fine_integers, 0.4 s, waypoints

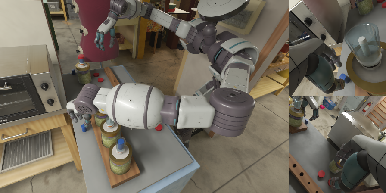R 720 -203 258, 1 0 -100, 85 53 1, 47, tips 22 24 153, 34 91 155, 9 92 155. L 881 251 85, 0 0 -100, -66 75 0, 36, tips 21 -30 153, 34 -86 155, 9 -86 154. Camera 783 772 673, -27 -71 -64, -96 27 11
71994,-20276,25820,15192,27347,40,4722,2151,2399,15277,3378,9133,15453,852,9190,15457,88089,25067,8541,11084,-29395,43,3595,2142,-2967,15326,3373,-8563,15503,866,-8641,15438

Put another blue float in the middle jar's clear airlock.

72021,-20210,25826,15192,27347,35,4731,2154,2406,15279,3380,9126,15454,851,9185,15462,88018,25168,5543,11082,-29399,45,2414,2142,-3567,15326,3373,-7863,15503,866,-8141,15438
